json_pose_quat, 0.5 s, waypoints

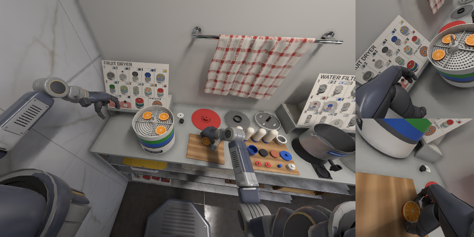R 508 -137 827, 6 -4 -100, 72 70 1, 33, tips 15 13 125, 15 79 125, 6 44 66, -10 41 58, -22 41 53. L 498 382 1052, 0 0 -100, -90 44 0, 69, tips 15 -5 124, 24 -88 125, 6 -89 125, -10 -40 66, -21 -39 59. Base. Head 5 50. Camera 110 8 1500, 64 6 -77, 9 -100 0
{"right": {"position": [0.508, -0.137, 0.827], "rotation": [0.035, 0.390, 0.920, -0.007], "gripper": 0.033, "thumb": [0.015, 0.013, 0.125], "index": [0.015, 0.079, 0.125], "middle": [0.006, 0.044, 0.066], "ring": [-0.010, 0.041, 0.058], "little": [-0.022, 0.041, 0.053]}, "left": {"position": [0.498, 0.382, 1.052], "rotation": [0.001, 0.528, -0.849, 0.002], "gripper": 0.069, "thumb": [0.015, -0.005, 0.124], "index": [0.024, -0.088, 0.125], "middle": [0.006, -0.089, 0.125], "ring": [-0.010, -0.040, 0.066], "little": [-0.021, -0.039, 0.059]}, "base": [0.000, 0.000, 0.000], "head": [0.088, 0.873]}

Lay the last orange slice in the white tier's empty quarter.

{"right": {"position": [0.508, -0.136, 0.871], "rotation": [0.035, 0.390, 0.920, -0.006], "gripper": 0.018, "thumb": [0.016, 0.020, 0.124], "index": [0.016, 0.072, 0.125], "middle": [0.006, 0.045, 0.064], "ring": [-0.011, 0.042, 0.058], "little": [-0.021, 0.041, 0.053]}, "left": {"index": [0.024, -0.089, 0.125], "ring": [-0.010, -0.040, 0.065]}, "head": [0.090, 0.870]}
